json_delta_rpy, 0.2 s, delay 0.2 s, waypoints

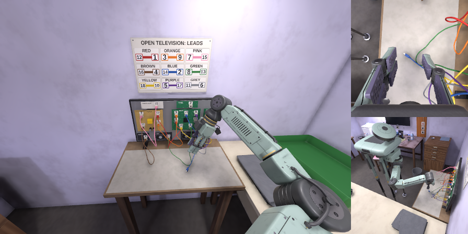R 700 -112 169, -3 46 -89, 100 6 0, 46. Base. Head -3 27. Camera 248 -5 565, 89 -5 -45, -5 -100 0

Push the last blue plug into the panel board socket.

{"arm": {"position": {"x": 5.0, "y": 13.2, "z": -91.9}, "rotation": {"roll": -10.7, "pitch": -5.7, "yaw": 51.4}}, "base": {"forward": 0.0, "left": 0.1, "turn_left": 0.0}}
